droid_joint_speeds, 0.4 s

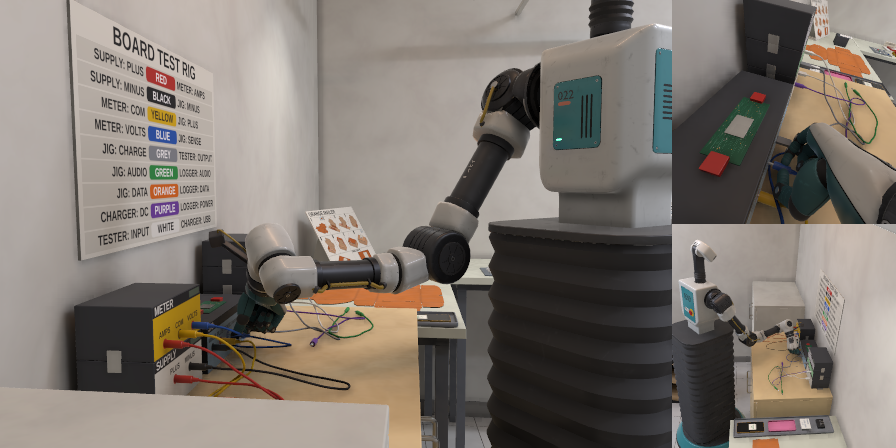R joints 27 4 66 -36 -98 136, 498 -392 902, 36 -22 -91, -67 -74 -9, 0, tips 17 36 107, 19 55 109, 7 45 63, -10 43 56, -22 42 51. Torso joints 449. Base. Camera 854 589 1198, -50 -86 -8, -87 50 -1

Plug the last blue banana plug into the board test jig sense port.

[-0.07, -0.03, 0.10, -0.03, -0.04, -0.01, 1.00, -0.003, -0.018, 0.013, -0.003, 0.015, 0.015, 0.000, 0.000, 0.000, 0.000, 0.000, 0.000, 0.000, 0.000, 0.000, 0.000, 0.000, 0.000, 0.000]
